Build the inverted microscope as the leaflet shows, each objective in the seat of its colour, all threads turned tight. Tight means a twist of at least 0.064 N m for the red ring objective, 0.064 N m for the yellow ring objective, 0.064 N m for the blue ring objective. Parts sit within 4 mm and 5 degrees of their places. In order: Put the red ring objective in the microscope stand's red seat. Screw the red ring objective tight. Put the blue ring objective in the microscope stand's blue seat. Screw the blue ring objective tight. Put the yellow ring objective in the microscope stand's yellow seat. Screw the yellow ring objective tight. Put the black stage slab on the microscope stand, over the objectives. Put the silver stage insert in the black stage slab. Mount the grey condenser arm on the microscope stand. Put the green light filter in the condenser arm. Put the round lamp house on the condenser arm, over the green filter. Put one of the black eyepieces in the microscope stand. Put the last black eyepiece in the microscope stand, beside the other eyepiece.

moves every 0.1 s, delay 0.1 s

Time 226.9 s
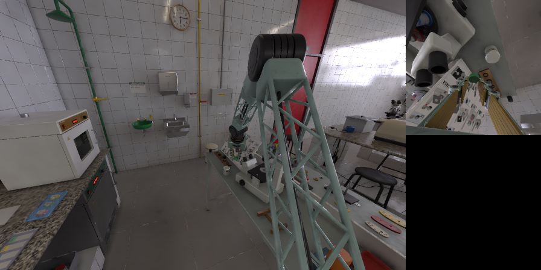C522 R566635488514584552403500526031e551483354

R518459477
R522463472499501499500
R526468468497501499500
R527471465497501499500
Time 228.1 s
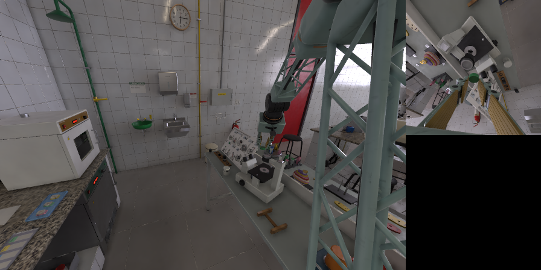C522 R599595446515586548404501528031e561459307

R509506489
R504509497
R501507499
R500504500
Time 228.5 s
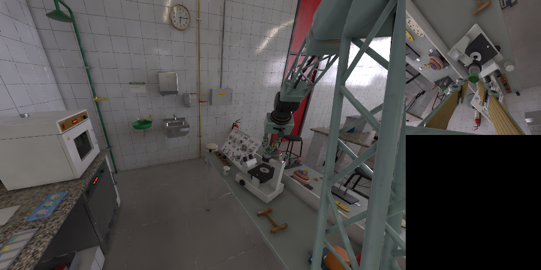C522 R602597442514587547404500528031e562459307

hold
hold
hold
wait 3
R500505500
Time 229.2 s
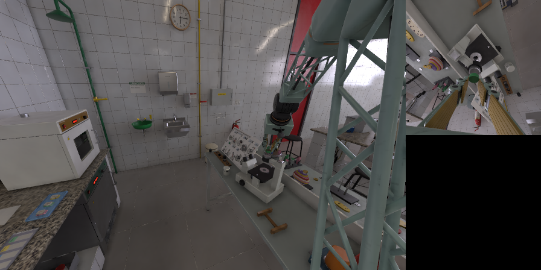C522 R602598442514587546404501528031e562459308

R500509500
R500512500
R500510499
R500507500
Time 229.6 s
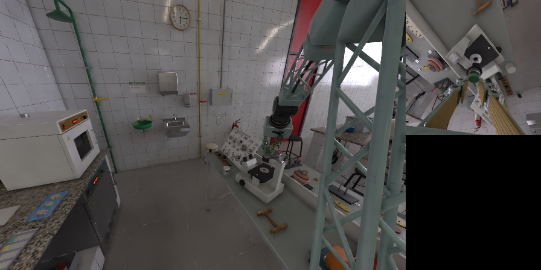C522 R602602441514587547404501528031e563460310

R500505500
R500505500
R500505500
R500504500
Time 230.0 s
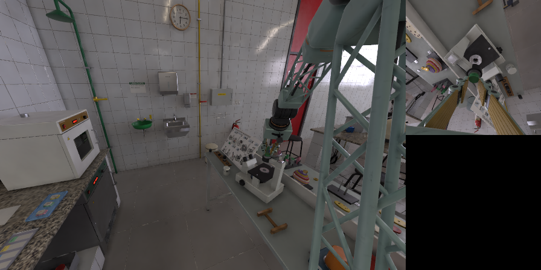C522 R602605442514587547404501528031e563460311

R500503500
hold
hold
hold
R500501500500500501512
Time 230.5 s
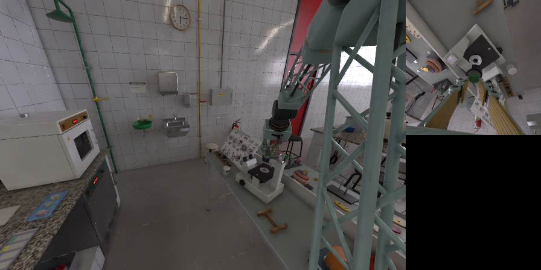C522 R602605442514587547404501528031e563460311

hold
hold
hold
hold
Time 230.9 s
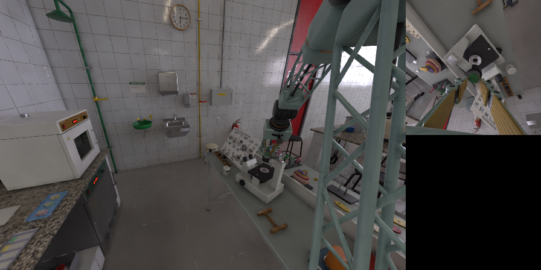C522 R602605442514587547404500528043e564460311

hold
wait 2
R500498499
R499493498
R497484496
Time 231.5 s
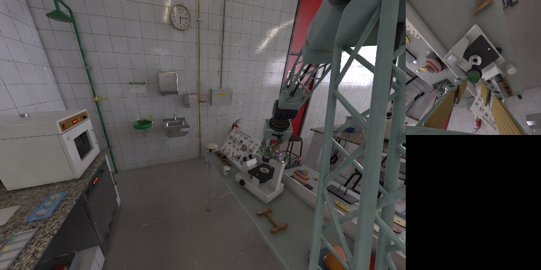C522 R602604441514587546404500528043e563460310

R493479494500500500528
R483482494
R473490497499498499500
R463504500498497499500
